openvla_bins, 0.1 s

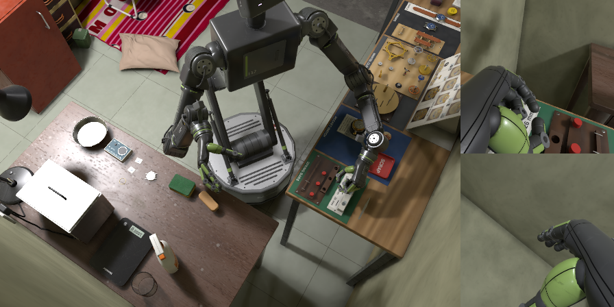R -3 51 1191, 83 52 -21, -56 73 -40, 96, tips 15 -12 123, 21 106 124, 4 106 125, -13 107 122, -28 104 102. L 402 122 1569, -73 43 52, -8 -82 57, 0, tips 17 -35 105, 19 -58 107, 6 -43 73, -10 -40 65, -21 -39 59. Base. Camera 2338, -3 -44 -90

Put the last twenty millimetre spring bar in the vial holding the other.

128 128 128 128 128 128 255 128 128 128 128 128 128 128 128 128 128 128 128 128 128 128 122 127 130 127 142 128 4 128 128 128 128 128 128 128 128 128 128 128 128 128 128 128 128 128 128
